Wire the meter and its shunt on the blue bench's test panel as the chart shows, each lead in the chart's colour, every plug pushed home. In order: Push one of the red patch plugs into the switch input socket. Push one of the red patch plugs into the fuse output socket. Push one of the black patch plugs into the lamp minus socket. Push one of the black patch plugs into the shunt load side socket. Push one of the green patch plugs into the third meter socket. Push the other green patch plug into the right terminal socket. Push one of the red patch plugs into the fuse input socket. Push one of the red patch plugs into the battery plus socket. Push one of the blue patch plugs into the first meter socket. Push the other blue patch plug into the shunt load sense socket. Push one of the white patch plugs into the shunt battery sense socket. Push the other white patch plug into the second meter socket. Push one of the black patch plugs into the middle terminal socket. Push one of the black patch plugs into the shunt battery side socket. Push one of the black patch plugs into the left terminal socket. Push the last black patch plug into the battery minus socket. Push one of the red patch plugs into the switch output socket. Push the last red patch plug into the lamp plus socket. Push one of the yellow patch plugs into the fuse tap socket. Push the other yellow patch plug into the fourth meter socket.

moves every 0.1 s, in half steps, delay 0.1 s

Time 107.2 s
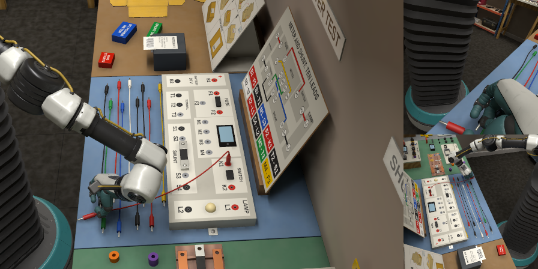C544 R446774464462591487459496591007t518531606i518564608m506543574r490540566l479539559e419687479

hold
hold
hold
R476512503498500504500
R461530501496502509500
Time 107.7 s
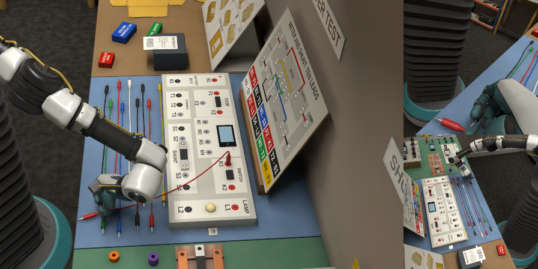C544 R447775465464592487460497592007t518531606i518564608m506543574r490540566l479539559e419687479

R462536500496502509500
R478526502498500504500
R490518504
R493512504
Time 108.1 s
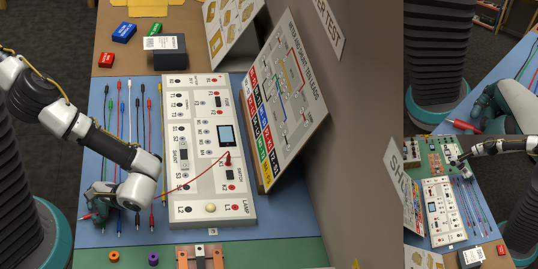C544 R442781464459590486461497592007t518531606i518564608m506543574r490540566l479539559e417695480

R493504507
hold
R493496507
hold
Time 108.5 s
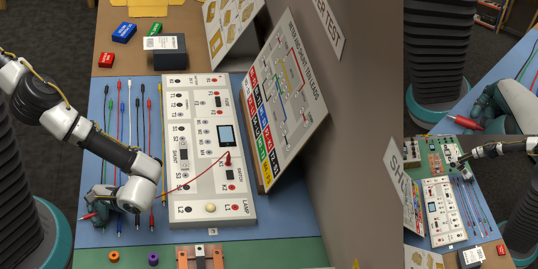C544 R442784464460590485461497592008t518531606i518564608m506543574r490540566l479539559e417698483

hold
Rt499500501
hold
Rt499504501i500495500
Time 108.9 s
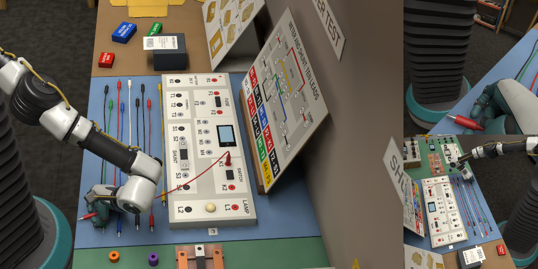C544 R442784464460590485461498592008t518531606i518564608m506543574r490540566l479539559e417698483

hold
Ri501494500
Rt499503500i501494500
Ri501494500
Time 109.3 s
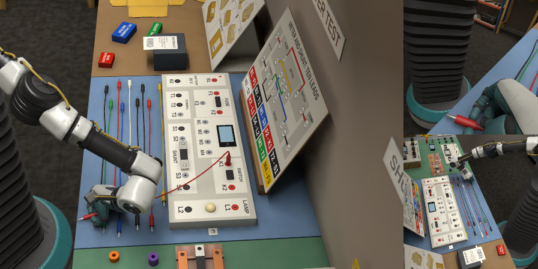C544 R442784463460590485461498592003t518533607i518559609m506543574r490540566l479539559e417698483

Rt499500499i500498498
Rt500503497i501495496m500501499r500500498l500500499
Rt500507496i501493495m501500497r500500497l500500497
Rt501510496i502490495
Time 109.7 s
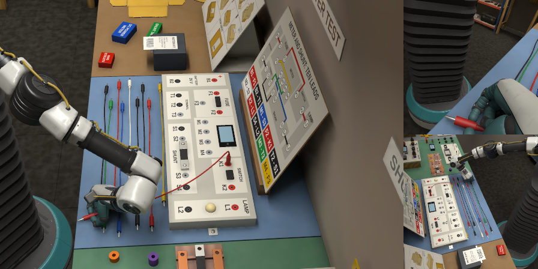C544 R442784464460590485461498592001t518534606i519556608m506543573r490540565l479539559e417698483

Rm500500497r500500497l501500497
R493490504m500500497r500500497l501501498
R493484504m500500497l501501498
R495474503t500508497i500492496m500500497r500500497l500500498
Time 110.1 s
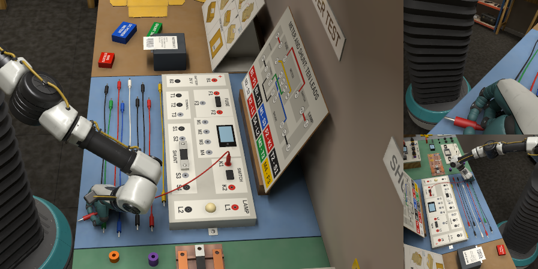C544 R442784464460590486461497592000t518534606i520555608m506543569r490540561l479540555e417698482

R494466506t500505498i500495497m500500497l500500498
R494462506t500504498m500500497r500500497l500500498
R494464506i501495497m500500497r500501498l500501498
R494472506m500501498
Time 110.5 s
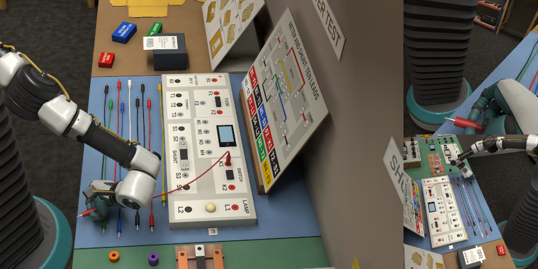C544 R442779464460590485461498592000t518534606i519556608m506543566r491540558l479540553e417690478

Rr499501499l500501499
R494490506
hold
Rr500502499
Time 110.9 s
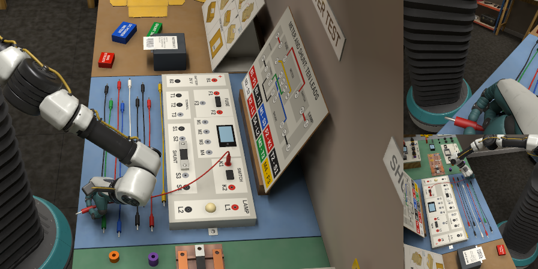C544 R441777464460590485461497592001t518534606i519556608m506544564r490541557l478541552e418686477

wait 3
R495492503
hold
hold
R496494505
hold
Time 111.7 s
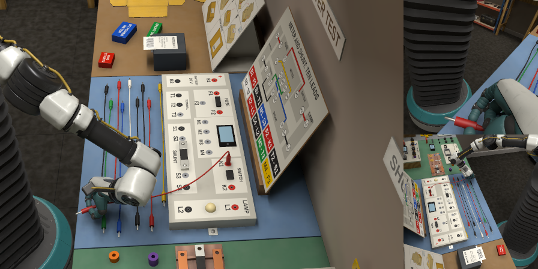C544 R441776464460590485461497592001t518534606i519556608m506544564r490543556l478541552e418685477

R500492507i501494497
R513482518500502500500t501507496i502491495
R532468532503504501500t501508496m500501499
R553450547504508500500i502490494
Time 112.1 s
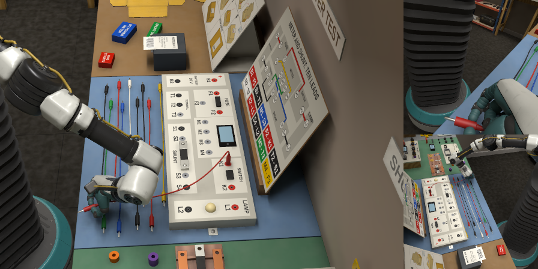C544 R444775465459590486462497592001t518534606i519556608m506544564r490543556l478541552e418686478

R568438559506510501500t500508496
R573432568506512499500
R572436573505512497500t500509496i502490494l500501499
R573440575502514492500t501508496i502491495r500500499
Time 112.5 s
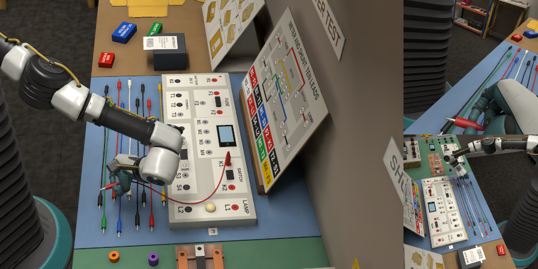C544 R458765476459591493468493595001t517534606i519555608m506545563r490543556l478541552e423687484

R573446579501516490500
R575454578499518487500
R577460582495520484500
R578466581493522481500
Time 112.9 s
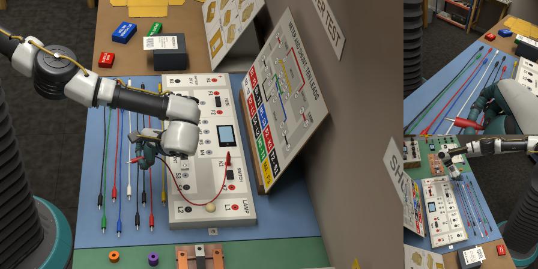C544 R474756491465593497478495598001t517534606i520555608m506545563r490543556l478542551e428686491

R580468580491524478500t501509496i501490494
R583472580490528476500t501511495i502488493
R582474579489528474500t501513493i502486491
R580476580489528474500t501515492i503485490
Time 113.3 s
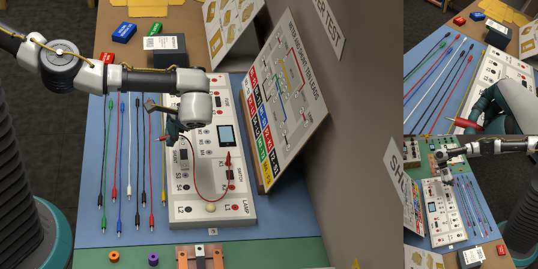C544 R492751506477597495495504600001t517534606i519555608m506545563r490543556l478542551e430685495

R578478583488528472500t502517491i504484489
R574482588489528471500t502518490i503483488
R573486591490528469500t503518489
R567492588490526469500i504483488
